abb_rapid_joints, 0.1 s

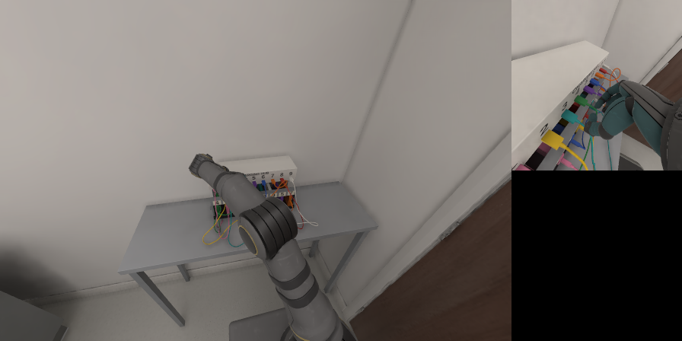R joints -29 33 -4 71 -41 80 134, 572 106 1074, 40 -1 -92, -3 -100 0, 5, tips 15 27 91, 15 52 92, 6 37 62. Torso joints 555. Base. Camera 25 141 1543, 79 -17 -59, -21 -98 0
MoveAbsJ [-29.4,32.5,-4.5,70.7,-41.3,79.7,133.9], vmax, fine, tool0;
g_MoveTo 5.3;
Set_thumb [14.7,26.6,90.6];
Set_index [15.1,51.9,91.5];
Set_middle [5.6,37.0,62.4];
Set_torso [555.3];
Set_base [0.0,0.0,0.0];

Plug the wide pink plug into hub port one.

MoveAbsJ [-23.8,37.3,-4.2,65.3,-37.5,81.4,124.6], vmax, fine, tool0;
g_MoveTo 0.0;
Set_thumb [14.7,27.6,90.6];
Set_index [14.1,51.9,91.5];
Set_middle [4.6,37.0,62.4];
Set_base [-0.1,0.0,0.0];
